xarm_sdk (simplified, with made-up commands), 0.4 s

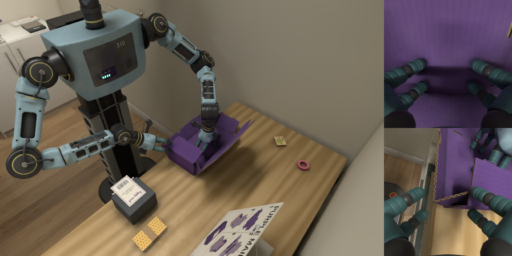R 302 36 62, 27 68 -68, 89 9 45, 60, tips 19 -38 120, 19 38 120, -19 37 120, -19 -38 120. L 416 191 7, 0 0 -100, -7 100 0, 60, tips 19 38 120, 19 -38 120, -19 -38 120, -19 38 120. Base. Camera 864 -390 865, -49 52 -70, 73 68 0
right.set_servo_cartesian([302.4, 35.6, 61.8, 146.6, -35.3, 116.8])
right.set_gripper_position(455)
right.move_thumb(18.8, -38.1, 119.7)
right.move_index(18.6, 37.9, 119.7)
right.move_middle(-18.6, 37.4, 119.9)
right.move_ring(-18.6, -38.0, 119.9)
left.set_servo_cartesian([415.8, 190.9, 6.6, 179.9, 0.1, -176.1])
left.set_gripper_position(453)
left.move_thumb(18.6, 37.7, 120.1)
left.move_index(18.6, -38.0, 120.0)
left.move_middle(-18.6, -38.2, 119.9)
left.move_ring(-18.6, 37.8, 120.1)
base.move(0.0, 0.0, 0.0)

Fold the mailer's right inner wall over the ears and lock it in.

right.set_servo_cartesian([342.2, 41.6, 63.6, 141.1, -40.6, 124.4])
right.set_gripper_position(450)
right.move_thumb(18.9, -38.0, 119.9)
right.move_index(18.6, 37.6, 119.5)
right.move_middle(-18.6, 37.7, 120.0)
right.move_ring(-18.6, -38.4, 120.7)
left.set_servo_cartesian([415.4, 191.5, -3.8, 180.2, -0.1, -176.0])
left.set_gripper_position(465)
left.move_thumb(18.6, 38.0, 121.4)
left.move_index(18.6, -39.5, 121.2)
left.move_middle(-18.6, -39.8, 120.2)
left.move_ring(-18.6, 37.2, 120.4)
base.move(0.0, 0.1, 0.0)
